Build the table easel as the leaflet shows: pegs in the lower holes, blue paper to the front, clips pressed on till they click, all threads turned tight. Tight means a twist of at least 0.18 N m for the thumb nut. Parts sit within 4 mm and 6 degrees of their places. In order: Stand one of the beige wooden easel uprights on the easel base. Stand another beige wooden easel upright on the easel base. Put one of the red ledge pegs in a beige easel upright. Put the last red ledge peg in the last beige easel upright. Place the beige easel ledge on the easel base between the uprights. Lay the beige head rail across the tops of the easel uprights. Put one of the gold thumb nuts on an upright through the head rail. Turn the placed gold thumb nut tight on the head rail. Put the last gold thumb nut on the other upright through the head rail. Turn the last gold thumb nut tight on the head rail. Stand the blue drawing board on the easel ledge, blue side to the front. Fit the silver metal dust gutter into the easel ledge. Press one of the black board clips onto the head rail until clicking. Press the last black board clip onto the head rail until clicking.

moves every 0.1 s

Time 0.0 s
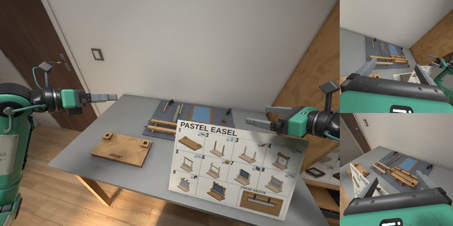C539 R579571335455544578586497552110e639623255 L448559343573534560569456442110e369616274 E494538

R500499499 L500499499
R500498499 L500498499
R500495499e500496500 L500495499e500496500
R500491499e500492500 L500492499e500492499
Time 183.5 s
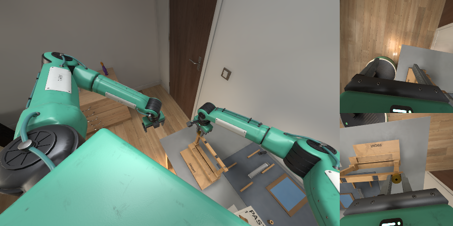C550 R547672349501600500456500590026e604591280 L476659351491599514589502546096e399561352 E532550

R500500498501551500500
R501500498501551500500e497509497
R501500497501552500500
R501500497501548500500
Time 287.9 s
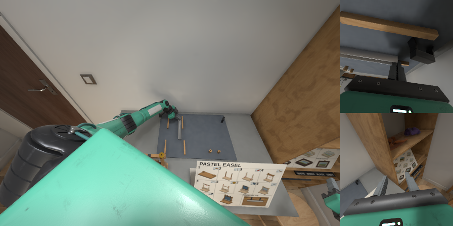C550 R649624269564538567572500431050e642567151 L523709406564576497505500600002e442629336 E532550

L491479503500498500500
L482472505500497499500
L475467506500496499500e465489503
L471468505500495500500
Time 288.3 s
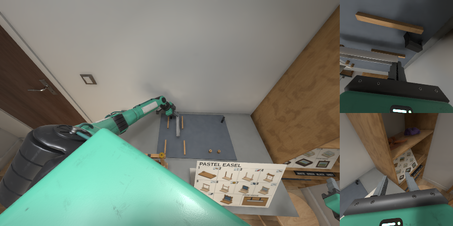C550 R649624269564538567572500431050e642566151 L517699408565576500500500600002e430626337 E532550

L472472502499495500500
L479479499499496500500
L487487497
L494494497
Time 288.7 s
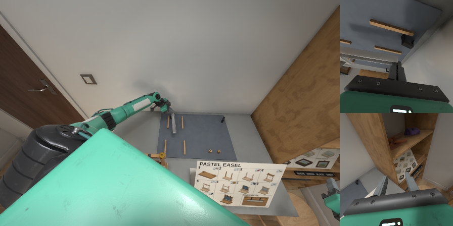C550 R649624269564538567572500431050e643567152 L508690409564577503494500600002e418622336 E532550

hold
L500499499
hold
hold
B500499505
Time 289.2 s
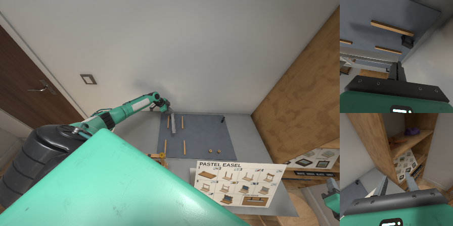C550 R649624269564538567572500431050e642567151 L507689408564577503495500600002e417622335 E532550

B500497513
B500495523
B500494532
B500492540
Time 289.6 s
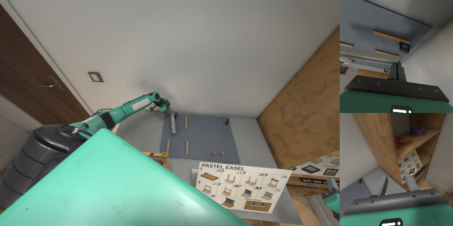C550 R649624269564538567572500431050e644567153 L508689408564577503495500600002e416622334 E532550

B500490548
B501488556
B501487563
B501486569
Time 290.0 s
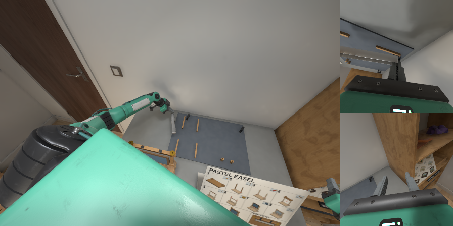C550 R649624269564538567572500431050e642567152 L508689408564577503495500600002e418622336 E532550

B501485574
B501484578
B501484580
B501484581
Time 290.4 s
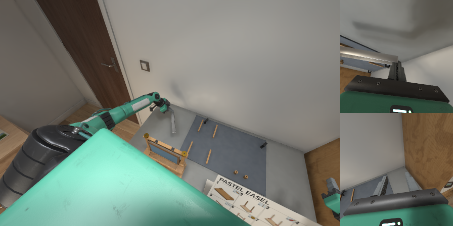C550 R649624269564538567572500431050e642567151 L508689408564577503495500600002e417622336 E532550

B501484581
B501484581
B501484579
B501484576
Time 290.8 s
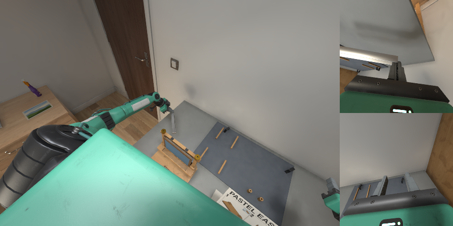C550 R649624269564538567572500431050e642567151 L508689408564577503495500600002e417622335 E532550

B500486571
B500487567
B501488561
B501489554
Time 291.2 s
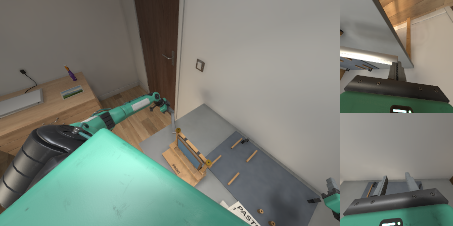C550 R649624269564538567572500431050e644567155 L508689408564577503495500600002e415622334 E532550

B500491546
B500492537
B500494528
B500496519
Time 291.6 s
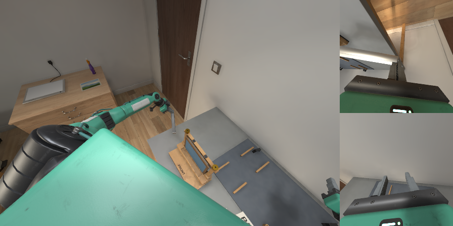C550 R649624269564538567572500431050e642567151 L508689408564577503495500600002e417622335 E532550

B500498510
hold
hold
hold
L499498499
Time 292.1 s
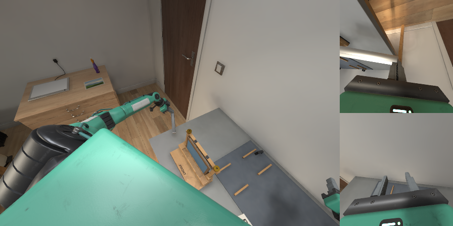C550 R649624269564538567572500431050e642567151 L508689408564577503495500600002e417622335 E532550

L496496496500499500500
L492492492500498500500
L486486484500497500500
L482482476500495500500
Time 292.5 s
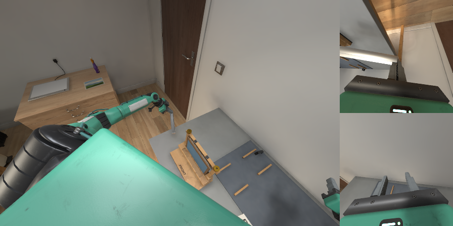C550 R649624269564538567572500431050e642567151 L504686405564577505492500600002e411621333 E532550

L481480464500493500500
L484481456500493500500
L491486459500495499500
L497491467500496499500
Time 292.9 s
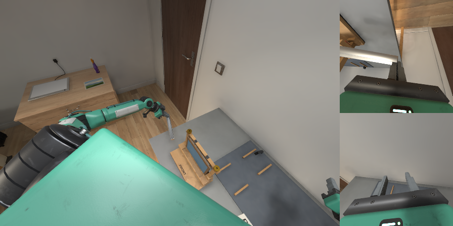C550 R649624269564538567572500431050e643567152 L498679389563577512482500598002e393615326 E532550

L499494472500496500500
L499495472500497500500
L500496471500497499500
L502497471500496499500
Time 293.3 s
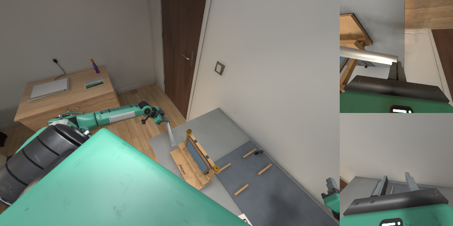C550 R649624269564538567572500431050e642567152 L498677378562577515477500597002e386612321 E532550

L503498471500496500500
L504498471500496500500
L506499472500497500500
L508500472500497499500
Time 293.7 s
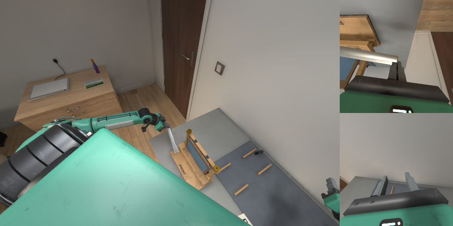C550 R649624269564538567572500431050e643567152 L500676366562577519471500596002e384614316 E532550

L508501472500496499500
L509502472500496500500
L511502473500496500500
L513503475500496499500
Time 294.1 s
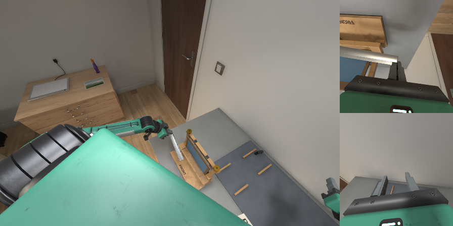C550 R649624269564538567572500431050e643567152 L505677353561576523465500594002e385621308 E532550

L513504475500496499500
L515504474500496500500
L523508470500495499500
L530512466500494499500
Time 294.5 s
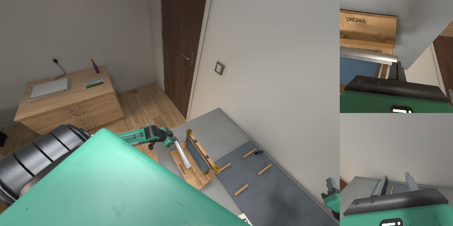C550 R649624269564538567572500431050e643567152 L512680341560576527459500591002e391632298 E532550

L529513472500495499500
L524512482500496499500
L514510491
L506506497500499500500
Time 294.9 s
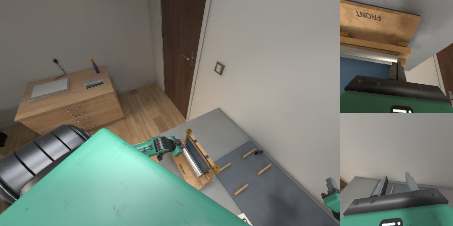C550 R649624270564538567572500431050e642567152 L522685333559575531453500588002e402643288 E532550

L501503500
hold
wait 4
L498499500
hold
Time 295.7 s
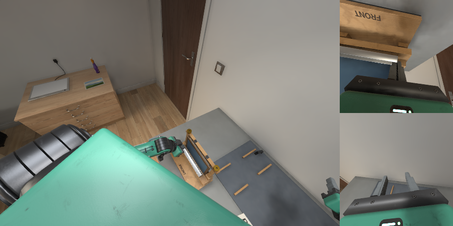C550 R649624270564538567572500431050e642567152 L523686333558575531453500588002e403643287 E532550

hold
hold
L501500501501500497500
L502500502503500495500
L502500502504500494500
